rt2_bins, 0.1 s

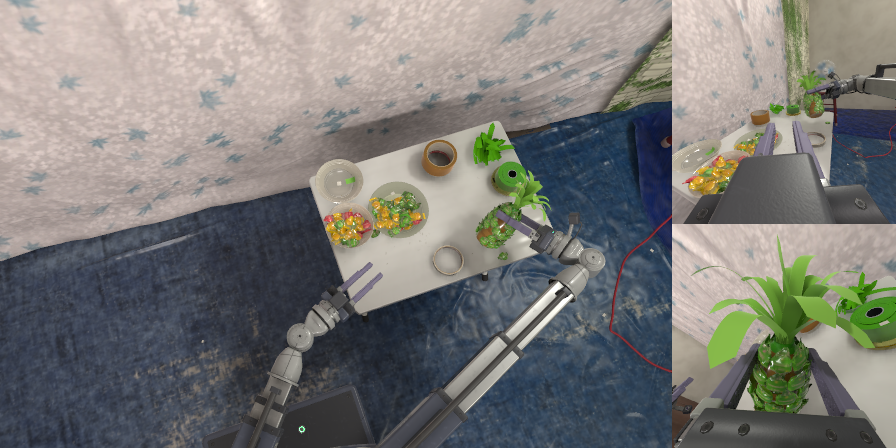R 544 -742 126, 84 51 -18, 24 -65 -72, 68. L 495 -349 167, 40 -91 -2, -91 -40 0, 25. Camera 209 -150 1457, 32 -11 -94, -32 -95 0

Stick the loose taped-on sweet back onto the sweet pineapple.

0 128 128 128 129 127 128 163 128 128 127 127 127 128 177
